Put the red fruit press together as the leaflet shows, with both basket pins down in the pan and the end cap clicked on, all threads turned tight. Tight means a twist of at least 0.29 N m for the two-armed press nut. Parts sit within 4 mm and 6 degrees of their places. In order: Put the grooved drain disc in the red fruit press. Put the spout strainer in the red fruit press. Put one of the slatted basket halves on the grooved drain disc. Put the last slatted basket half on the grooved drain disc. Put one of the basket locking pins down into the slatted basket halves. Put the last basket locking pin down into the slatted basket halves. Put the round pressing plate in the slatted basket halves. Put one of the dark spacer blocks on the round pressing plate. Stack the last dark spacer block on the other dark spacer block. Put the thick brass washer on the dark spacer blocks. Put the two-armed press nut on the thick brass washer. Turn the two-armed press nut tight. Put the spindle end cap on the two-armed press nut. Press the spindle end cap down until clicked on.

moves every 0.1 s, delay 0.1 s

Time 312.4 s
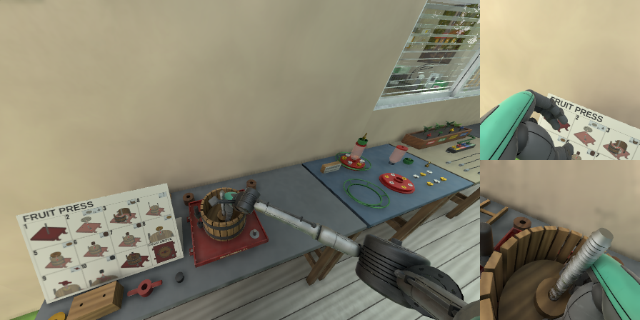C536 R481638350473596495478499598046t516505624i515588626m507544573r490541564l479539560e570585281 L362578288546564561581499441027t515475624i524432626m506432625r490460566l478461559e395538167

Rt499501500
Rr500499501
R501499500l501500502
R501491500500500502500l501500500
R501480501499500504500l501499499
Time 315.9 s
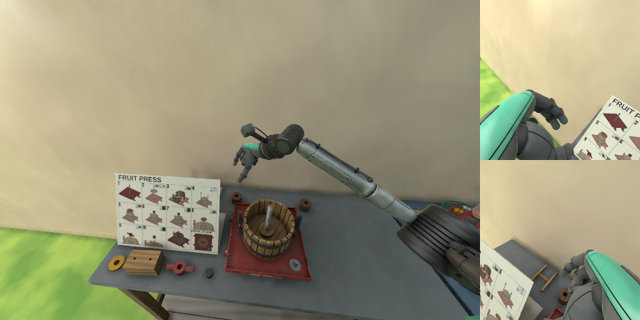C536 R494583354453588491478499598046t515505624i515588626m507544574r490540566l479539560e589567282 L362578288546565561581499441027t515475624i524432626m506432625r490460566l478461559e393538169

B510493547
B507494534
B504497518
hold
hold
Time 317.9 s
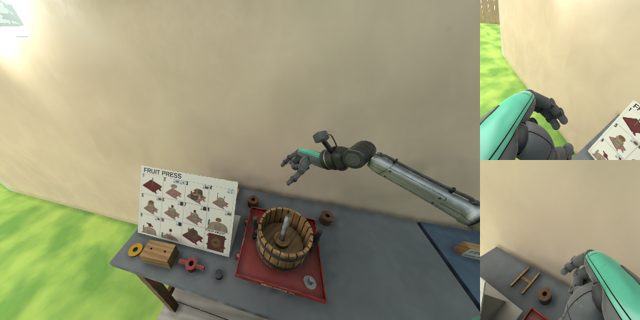C536 R540588355440580502502498600053t515500624i515593626m507544574r490540566l479539560e614560260 L362578288546564561581499441027t515475624i524432626m506432625r490460566l478461559e395539167

R553527501500508505500
R551530502500508504500
R548533501500507504500
R545537501500507504500
R543540501501507503500
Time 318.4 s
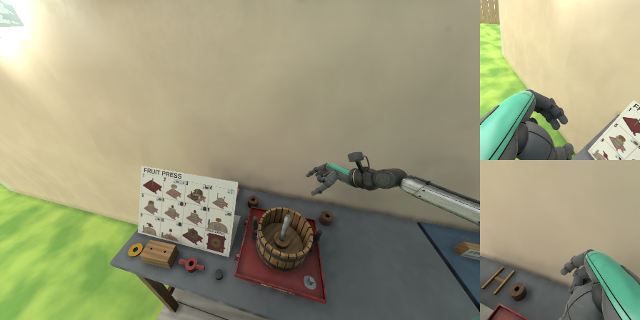C536 R565603356435575511516499599053t515500624i515593626m507544574r490540566l479539560e620552248 L362578288546564561581499441027t515475624i524432626m506432625r490460566l478461559e395539167

R541542501501506503500
R540543501500506503500
R540543501500506503500
R540543501501506503500
R540544500501506503500
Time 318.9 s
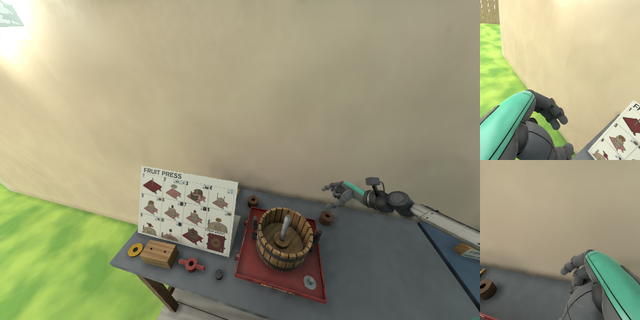C536 R586624357432571519526500597053t515500624i515593626m507544574r490540566l479539560e618560245 L362578288546565561581499441027t515475624i524432626m506432625r490460566l478461559e395539167

R539544500501506503500
R533544501500505503500
R524542501500505502500
R511535502
R502526502
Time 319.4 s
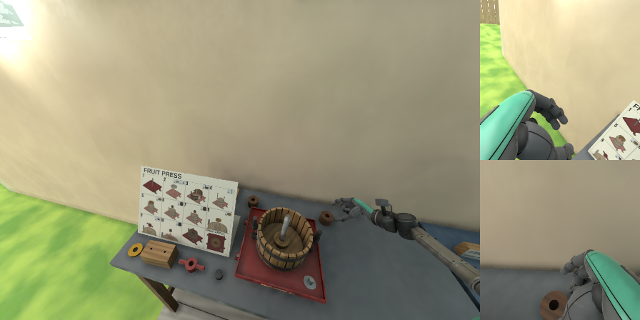C536 R602645358430567526535501594053t515500624i515593626m507544574r490540566l479539560e607579248 L362578288546565561581499441027t515475624i524432626m506432625r490460566l478461559e395538167

R498513502
R499505501
hold
R500500500
hold
R498504501t500505500i500496500
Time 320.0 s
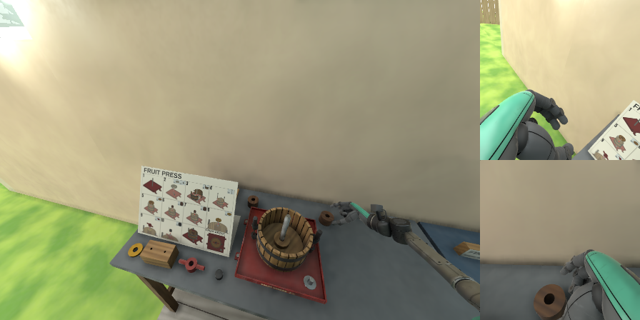C536 R601651358431567526535500594053t515500624i515593626m507544574r490540566l479539560e602583252 L362578288546565561581499441027t515475624i524432626m506432625r490460566l478461559e395538167

R494511502
R491516503501500501500t500505500
R491517504t500505500i500496500
R494513503500500500500t500505500
R497506501t500505500i500496500
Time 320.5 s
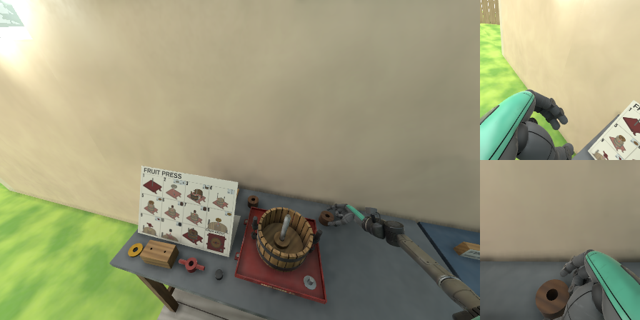C536 R599656359430566527535500594045t515506624i515589626m507544574r490540566l479539560e598586255 L362578288546565561581499441027t515475624i524432626m506432625r490460566l478461559e395538167

Rt500504500i500497500
R500500500t500504500i500496500
R500500500t500503500i500496500
Rt500503500i500496500
Rt500503500i500496500
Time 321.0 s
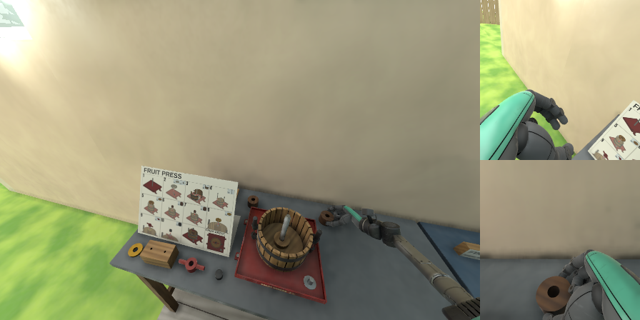C536 R598658360430567526535500594035t515513624i515582626m507544574r490540566l479539560e596586257 L362578288546565561581499441027t515475624i524432626m506432625r490460566l478461559e395538167

Rt500503500i500495500
Rt500499500i500499500
Rt501506499i501494499r500500499l500500499
Rt501513498i501488498m500500497r500500497l501500497
Rt501518497i502484497
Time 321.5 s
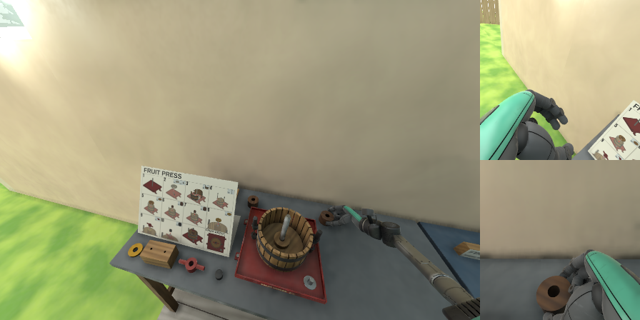C536 R598658360430567526535500594032t515514624i515579626m507544574r490540566l479539559e596586257 L362578288546565561581499441027t515475624i524432626m506432625r490460566l478461559e395538167

Rm500500497r500500497l501501497
R500498500t501519497i502482497m500500497r500500497
R500490500m500500497r500500497l500500498e510495493
R500480500m500500497r500500497l500500498e518491487
R498467499500499500500e525484481
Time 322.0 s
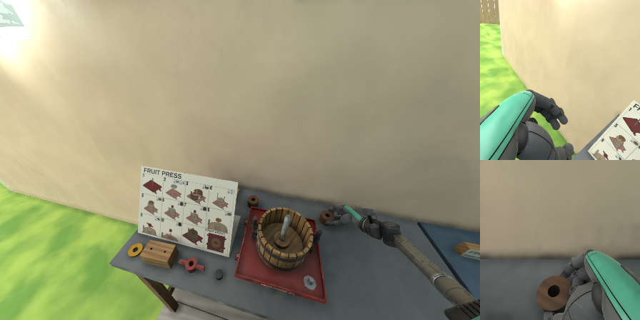C536 R598656360430567526535500594030t515516624i515578625m507544569r490540561l479540555e598585255 L362578288546565561581499441027t515475624i524432626m506432625r490460566l478461559e395538167

R493456497500496500500m500500497r500501497l500501498
R485450492500492500500
R478449489500489501500m500500497l500501498
R474449487500487501500
R473448487500487501500m500501498r499501499
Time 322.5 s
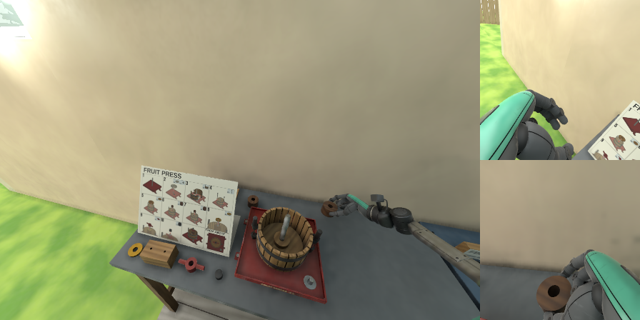C536 R592636357429567520527500596030t515516624i515578625m507544565r490541557l479541552e611574246 L362578288546565561581499441027t515475624i524432626m506432625r490460566l478461559e395538167

R473449487500487500500e519465493
R474448487500487500500e516465496
R474449487500486501500r500502499l500501499e513466498
R473449487500486501500e510469499
R471451486500485501500
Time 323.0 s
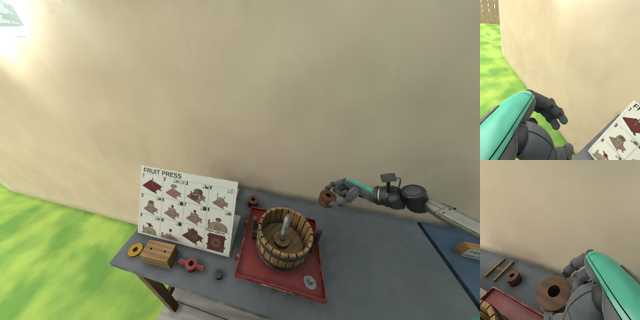C536 R579610349426567504505500600031t515516624i515578625m507545563r490542556l478542551e620557242 L362578288546565561581499441027t515475624i524432626m506432625r490460566l478461559e395538167

R467454484500484500500
R463461482500482501500
R460469480500481501500
R458479480500480501500
R458487480500479500500
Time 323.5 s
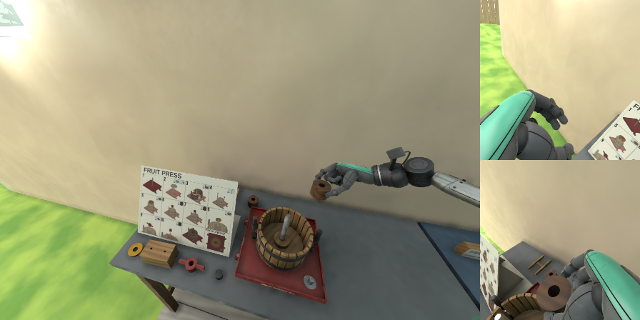C536 R562589340428567482476500597031t515516624i515578625m507545563r490543556l478542551e622549244 L362578288546565561581499441027t515475624i524432626m506432625r490460566l478461559e395538167

R457495479500479500500
R458499479500480500500
R460504481500481501500
R465508483500484501500
R478515489500490500500
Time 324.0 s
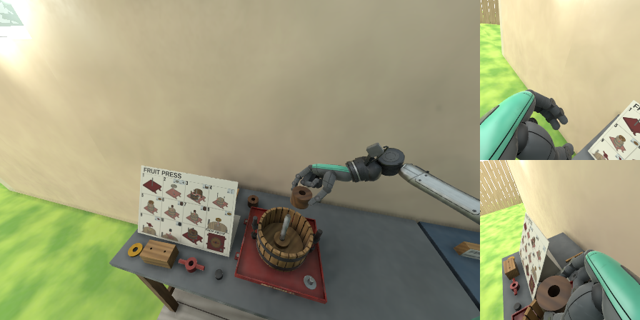C536 R541586328438567459444500583031t515516624i515578625m507545563r490543556l478542551e617560251 L362578288546565561581499441027t515475624i524432626m506432625r490460566l478461559e395538167

R491519495
R499514499500499500500
R501506500
hold
hold
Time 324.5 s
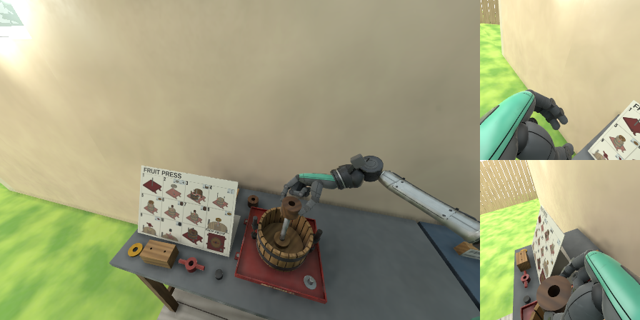C536 R535593325443567453436500577031t515516624i515578625m507545563r490543556l478542551e614565254 L362578288546565561581499441027t515475624i524432626m506432625r490460566l478461559e395538167

hold
R500506500499500500500
R500512499498500501500
R500515499e499502499
R500514499500500499500
R500517500503500496500
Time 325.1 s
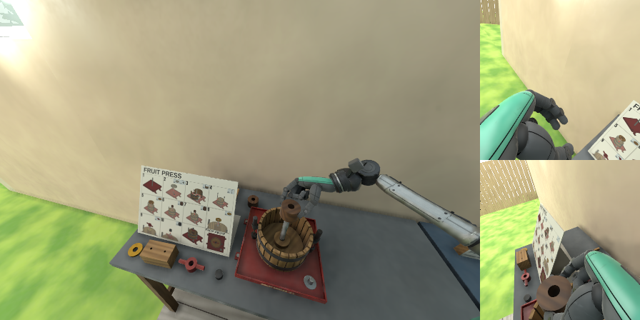C536 R535597325442566452436500577031t515516624i515578625m507545563r490543556l478542551e613567253 L362578288546565561581499441027t515475624i524432626m506432625r490460566l478461559e395538167

R499522499506500493500
R499525499507500491500
R499526499508500490500
R499526499509500490500
R499526499509500490500
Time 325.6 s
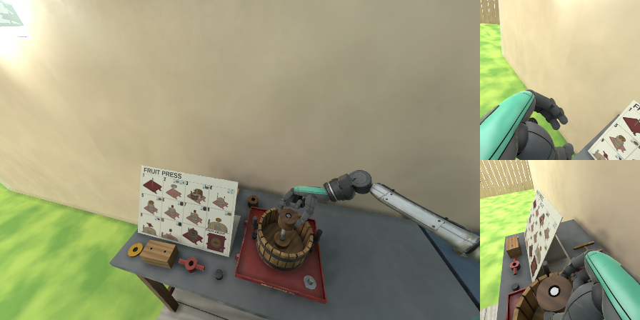C536 R535608325450576458436501577031t515516624i515578625m507545563r490543556l478542551e613567253 L362578288546565561581499441027t515475624i524432626m506432625r490460566l478461559e395538167

R499526499509500490500
R499526499508500490500
R499527499507500491500
R499527499506500493500
R500523499
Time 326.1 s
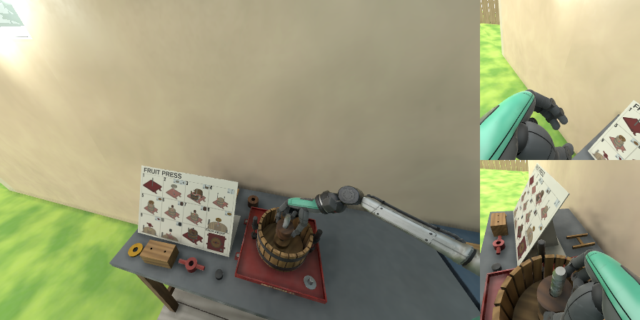C536 R535622325464588470436501577030t515516624i515578625m507545563r490543556l478542551e613569251 L362578288546565561581499441027t515475624i524432626m506432625r490460566l478461559e395538167

R500517499
R500510500
hold
hold
hold
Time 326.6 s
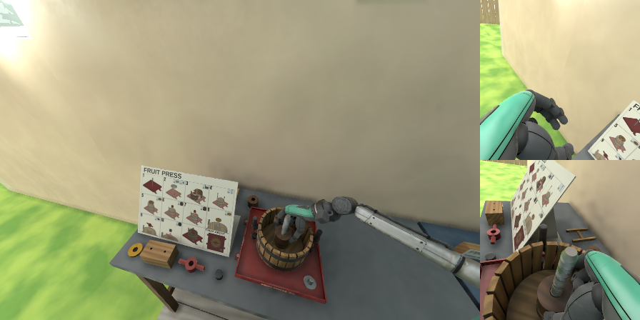C536 R534630325467590472436500577030t515516624i515578625m507545563r490543556l478542551e612571251 L362578288546565561581499441027t515475624i524432626m506432625r490460566l478461559e395538167

Rt501509499i501491499
Rt501500500i500499500
Rt500499500i500501500
Rt500499500i500501500
Rt499498500i500502500
Rt500498500i500503500
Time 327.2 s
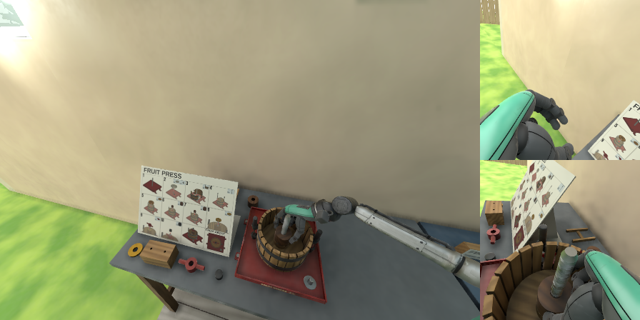C536 R535630325467590473436500577034t516514624i515580625m507545563r490543556l478542551e612571251 L362578288546565561581499441027t515475624i524432626m506432625r490460566l478461559e395538167

Rt500492500i500508500m500499504r500499504l500498503
Rt500492500i500508500m500499506l500499503
Rm500500506r500498507l501498506
Rm500500506l501499503
Rm499499505r500501503l500500503
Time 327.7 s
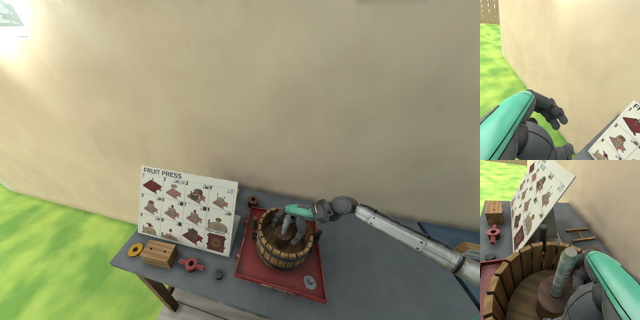C536 R535630325467590473436500577046t515505624i515589625m507544569r490541562l478540556e612571251 L362578288546565561581499441027t515475624i524432626m506432625r490460566l478461559e395538167

Rr500500502l500500502
Rm500500502r500500502
hold
Rr500499501l500500501
Rr500499501
hold
R501498500t500498500i500502500
R504490503t500496500i500505500l501499501
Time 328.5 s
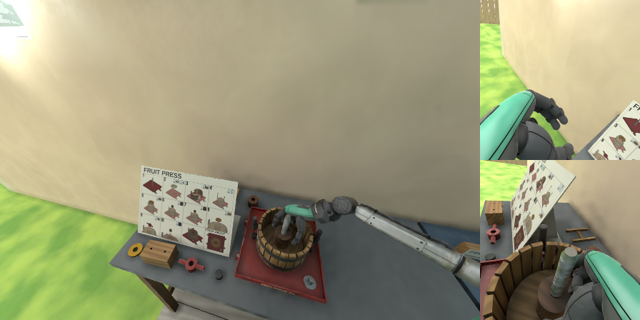C536 R535630325467590473436500577047t515504624i515589625m506544574r490540566l478540559e612571251 L362578288546565561581499441027t515475624i524432626m506432625r490460566l478461559e395538167

R508479506i500504500
R513467511
R516458514
R519452516500501500500
R518453518500502500500
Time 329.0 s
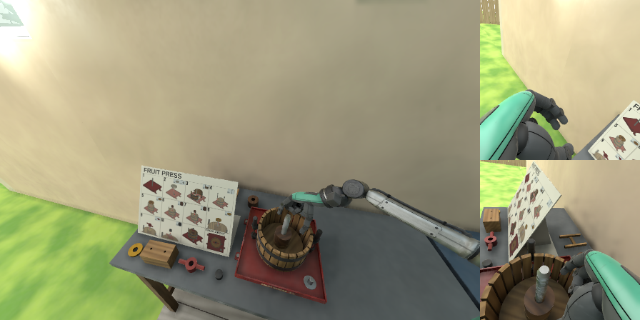C536 R540616329467590473436500577052t515501624i515593625m506544574r490540566l479539560e614566252 L362578288546565561581499441027t515475624i524432626m506432625r490460566l478461559e395538167

R510469522500507500500
R498491524500513500500
R485518522500517500500
R478536521500518501500
R475544525500517501500
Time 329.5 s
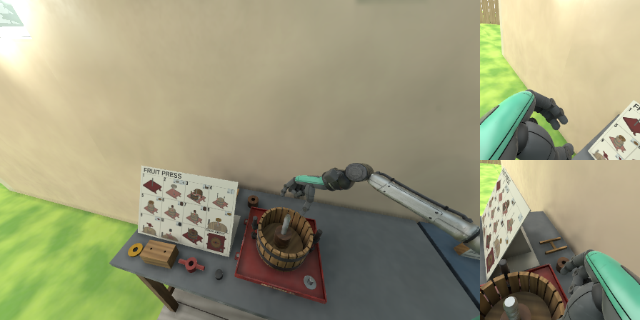C536 R540610340463590479452500588052t515501624i515593625m506544574r490540566l479539560e613565256 L362578288546565561581499441027t515475624i524432626m506432625r490460566l478461559e395538167

R475541531500516500500
R477536538500514500500
R480532543501512500500
R481529546501511500500e463517528
R482528547501511500500
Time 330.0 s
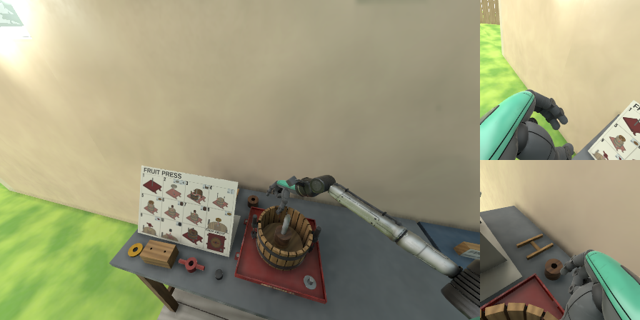C536 R529628358458590488474501597058t517496624i515593625m506544574r490540566l479539560e599579265 L362578288546565561581499441027t515475624i524432626m506432625r490460566l478461559e395538167

R482530550501511500500t495508501
R481531549501511500500t496507501
R483532544501510499500t497511501
R498503504498499501500i500501500
Rt497513501
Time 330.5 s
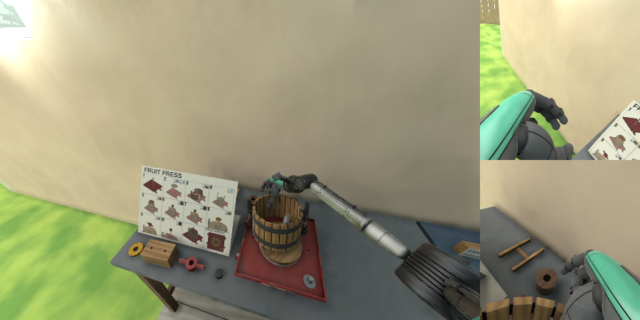C536 R524634371456590492484501599060t516493623i515593625m506544574r490540566l479539560e586582275 L362578288546564561581499441027t515475624i524432626m506432625r490460566l478461559e395538168

Rt497513501
Rt497514501
Rt497515502
R499502504t498516502
R500502503t498517502
R500501502t498519502
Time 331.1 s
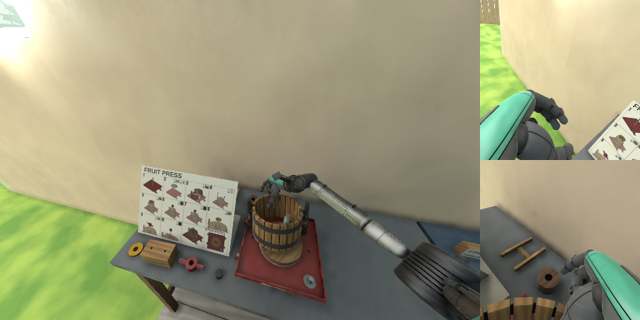C536 R524634370456589490483503599060t514494623i515594625m506544574r490540566l479539560e586582275 L362578288546564561581499441027t515475624i524432626m506432625r490460566l478461559e395538168

R500501501
R500501501t499520501
R501501501t500520501
R501500501t500520501
R501500501501500500500t500520501
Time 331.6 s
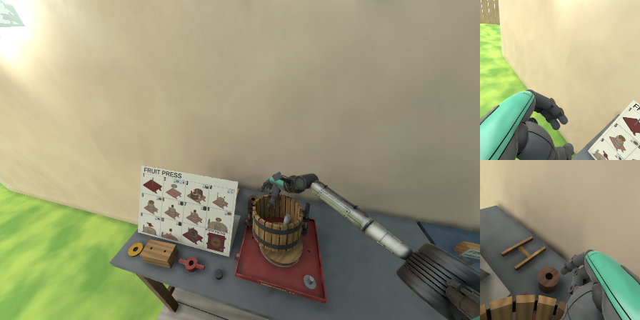C536 R524634369456589490483503599056t514497624i515594625m506544574r490540566l479539560e587582274 L362578288546564561581499441027t515475624i524432626m506432625r490460566l478461559e395538168

R500500500
Rt500519501
R500500500t500518501
R501500499
R502500497
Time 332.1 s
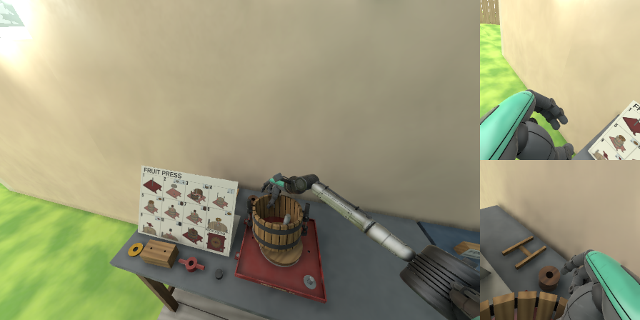C536 R524634368456589490483503599052t514502625i515594625m506544574r490540566l479539560e588582273 L362578288546564561581499441027t515475624i524432626m506432625r490460566l478461559e395538168

R502500496t501514500
R501497497501499498500t501511500
R501494498500498496500t500508500
R500490499500497495500t500505500
R499489498500496494500t500503500
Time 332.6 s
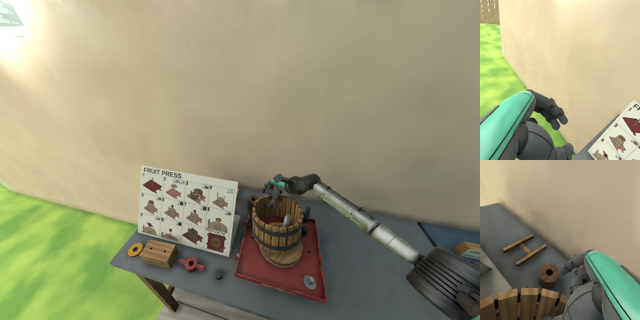C536 R525632366459591490482503598045t514509625i515594625m506544574r490540566l479539560e590582272 L362578288546565561581499441027t515475624i524432626m506432625r490460566l478461559e395538167

R499488498500495494500t501500500
R499488499500496494500t501498500
R500490498500496494500t501493500
R500491496500496494500t500491499
R499493493500496494500t500492499
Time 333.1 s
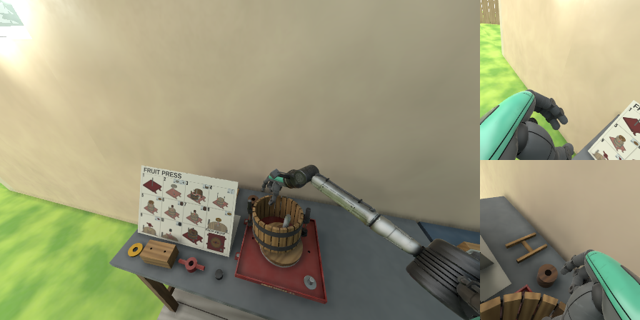C536 R525627365470594488475505597048t515505625i515594625m506544574r490540566l479539560e590579274 L362578288546565561581499441027t515475624i524432626m506432625r490460566l478461559e395538167

R499495491500497494500
R499497490499497495500t500498500
R499497490499497496500
R499498493500498497500
hold
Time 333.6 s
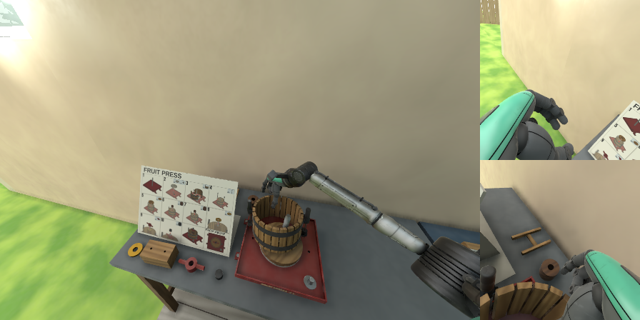C536 R525625360479597486471508595054t515499624i515594625m506544574r490540566l479539560e592577274 L362578288546565561581499441027t515475624i524432626m506432625r490460566l478461559e395538167

R500500499
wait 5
R501500500
hold
hold
hold
R499500499499500500500t500505500i500495500
R498501499499501500500i500494500
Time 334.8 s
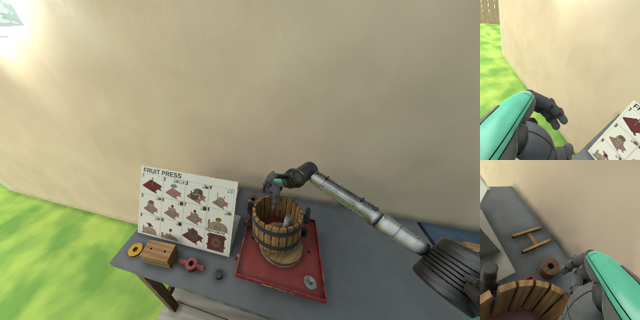C536 R525625360480597486471508595054t515499624i515594625m506544574r490540566l479539560e592577274 L362578288546565561581499441027t515475624i524432626m506432625r490460566l478461559e395538167

Rt500505500i500494500
R499500500t500505500i500494500
Rt500505500i500494500
Rt500505500i500495500
R500500500t500504500i500495500
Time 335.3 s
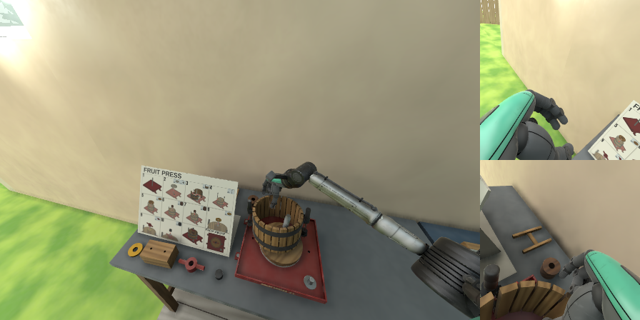C536 R525625359479597485472509595042t515507624i515584625m506544574r490540566l479539560e592577274 L362578288546565561581499441027t515475624i524432626m506432625r490460566l478461559e395538167

Rt500504500i500495500
Rt500504500i500495500
Rt500504500i500495500
Rt500504500i500495500
Rt500504500i500495500
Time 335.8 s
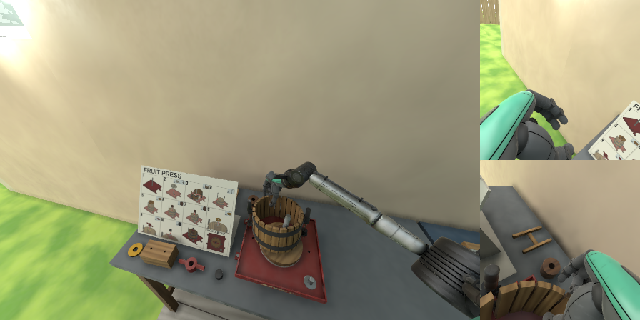C536 R525625359479597485472509595032t515513624i515577625m506544574r490540566l479539560e592577274 L362578288546565561581499441027t515475624i524432626m506432625r490460566l478461559e395538167

Rt500504500i500495500
Rt500504500i500495500
Rt500504500i500495500
Rt500504500i500495500
Rt500505500i500495500
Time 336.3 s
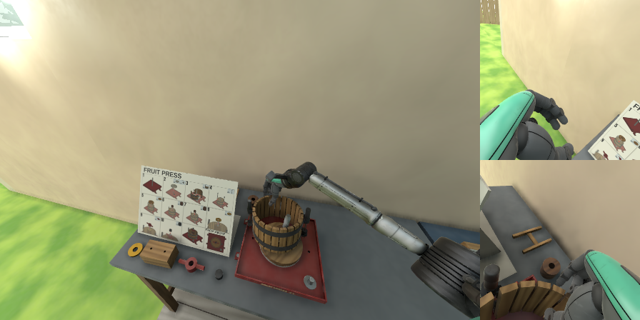C536 R525625359479597485472509595022t515519624i515569625m506544574r490540566l479539560e592577274 L362578288546565561581499441027t515475624i524432626m506432625r490460566l478461559e395538167

Rt500505500i500495500
Rt500505500i500495500
Rt500505500i500495500
Rt500505500i501495500
Rt500505500i501495500
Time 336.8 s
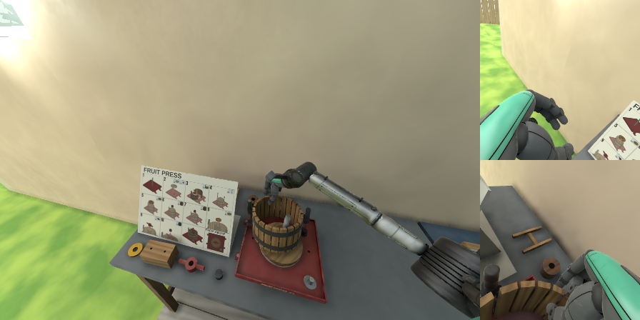C536 R525625359479597485472509595011t515526624i515561626m506544574r490540566l479539560e592577274 L362578288546565561581499441027t515475624i524432626m506432625r490460566l478461559e395538167

Rt500505500i501495500
Rt500505500i499500500
Rt500505500
Rt500505500i500501500
Rt500503499i501495499
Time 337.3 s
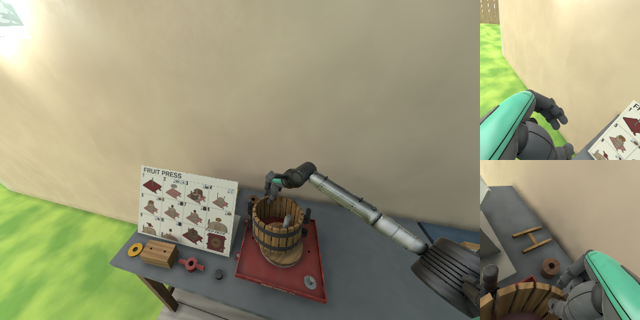C536 R525625359480597485472509595002t515533625i516558626m506544574r490540566l479539560e592577274 L362578288546565561581499441027t515475624i524432626m506432625r490460566l478461559e395538167

Rt501510496i502486495m500500498r500501498l500501498
Rt502518493i504479492m500500497r500500497l501500497
Rt502520492i504479491m500500497r500500497l501500497
Rt501520492m500500497r500500497l501500497
Ri499480491m500500497r500500497
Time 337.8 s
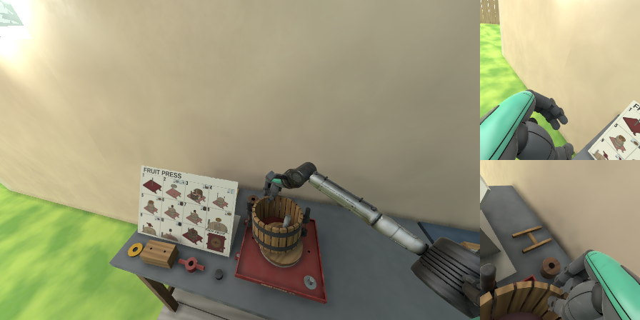C536 R525626359480597485472509596000t518535624i521555626m506544571r490540563l479539557e592577274 L362578288546565561581499441027t515475624i524432626m506432625r490460566l478461559e395538167

Rt502520492m500500497r500500497l500500498
Rm500500497r500500497l500500498
hold
R500499499m500500497r500501497l500501498
R501497498
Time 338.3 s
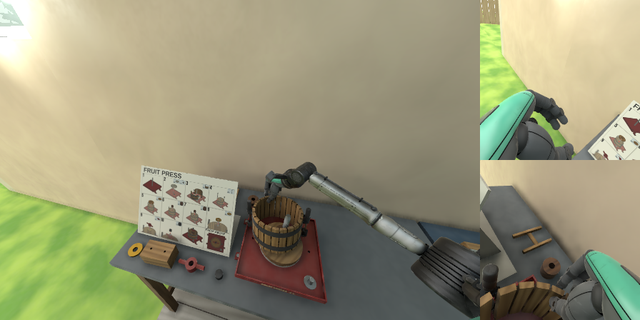C536 R525625359479597485472509595000t515536624i516556625m507544567r490540559l479539554e592577274 L362578288546565561581499441027t515475624i524432626m506432625r490460566l478461559e395538167

R501497496m500500497l500501498
R502497495m500501498r499501499l500501499
R501498494
R501499494
R501500494501500501500m500500499r500502499l500501499
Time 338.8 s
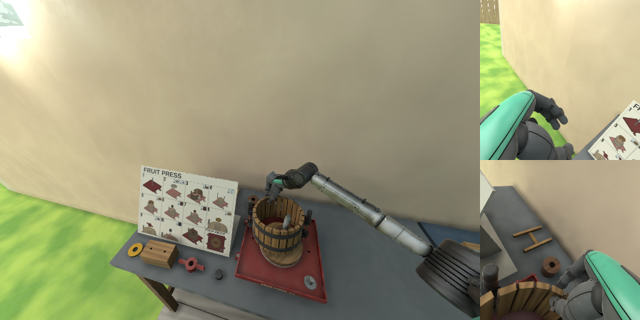C536 R525625358479597485472508596000t515536624i516556626m507545563r490541557l478541551e593577273 L362578288546565561581499441027t515475624i524432626m506432625r490460566l478461559e395538167

R502500494
R502499494
R502499494
R502499494
R502499494501500500500
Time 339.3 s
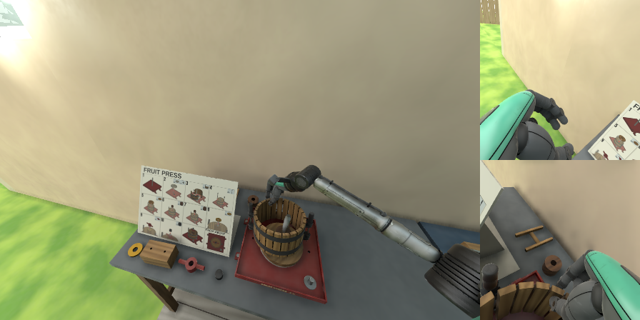C536 R526625355479597486472507596000t515536624i516556626m507545563r490543556l478542550e596577271 L362578288546565561581499441027t515475624i524432626m506432625r490460566l478461559e395538167

R502499494
R501500494
R501499494
R502500494501499500500
R502499495
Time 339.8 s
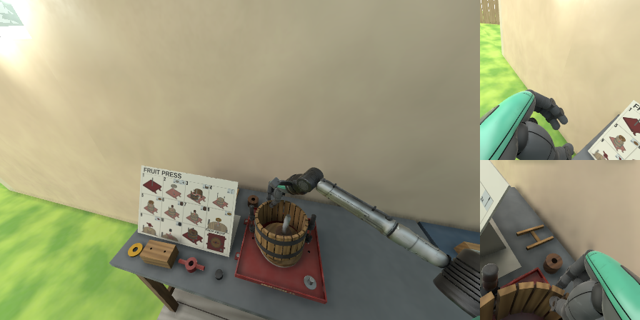C536 R526625352478597487472506596000t515536624i516556626m507545563r490543556l478542550e598577269 L362578288546565561581499441027t515475624i524432626m506432625r490460566l478461559e395538167

R501500497500500500500
hold
R500499499
Rt504519493
hold
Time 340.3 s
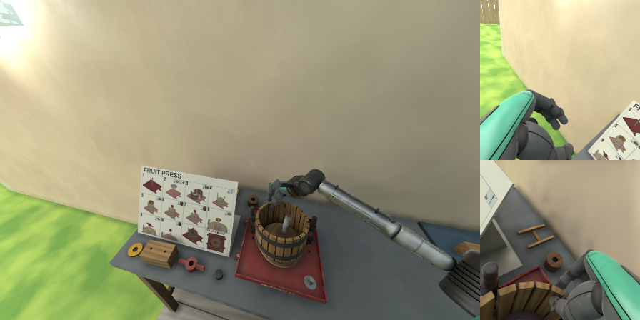C536 R527625351478597488471506596000t515536624i516556626m507545563r490543556l478542550e599577267 L362578288546565561581499441027t515475624i524432626m506432625r490460566l478461559e395538167

hold
hold
hold
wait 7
R501499497501500500500
R501499495
